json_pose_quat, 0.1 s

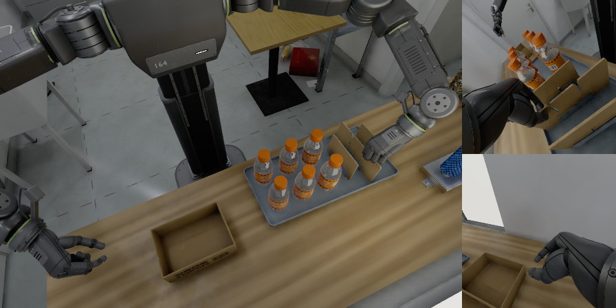R 535 -307 1080, -3 64 -77, 100 4 0, 6, tips 13 26 105, 13 52 105, 6 37 63, -8 34 56, -18 33 50. L 509 393 968, 0 0 -100, -1 100 0, 1, tips 13 -29 105, 13 -49 105, 6 -37 63, -8 -34 55, -18 -33 50. Base. Camera 766 -58 1610, -55 13 -83, 35 93 -9
{"right": {"position": [0.535, -0.307, 1.080], "rotation": [0.247, -0.652, -0.677, -0.236], "gripper": 0.006, "thumb": [0.013, 0.026, 0.105], "index": [0.013, 0.052, 0.105], "middle": [0.006, 0.037, 0.063], "ring": [-0.008, 0.034, 0.056], "little": [-0.018, 0.033, 0.050]}, "left": {"position": [0.509, 0.393, 0.968], "rotation": [0.001, 0.004, -1.000, 0.000], "gripper": 0.001, "thumb": [0.013, -0.029, 0.105], "index": [0.013, -0.049, 0.105], "middle": [0.006, -0.037, 0.063], "ring": [-0.008, -0.034, 0.055], "little": [-0.018, -0.033, 0.050]}, "base": [0.000, 0.000, 0.000]}

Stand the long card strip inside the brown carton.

{"right": {"position": [0.534, -0.307, 1.080], "thumb": [0.012, 0.026, 0.104]}, "left": {"position": [0.509, 0.393, 0.958], "rotation": [-0.001, 0.004, -1.000, 0.000], "gripper": 0.000, "thumb": [0.013, -0.034, 0.105], "index": [0.014, -0.045, 0.105], "ring": [-0.008, -0.034, 0.056]}}
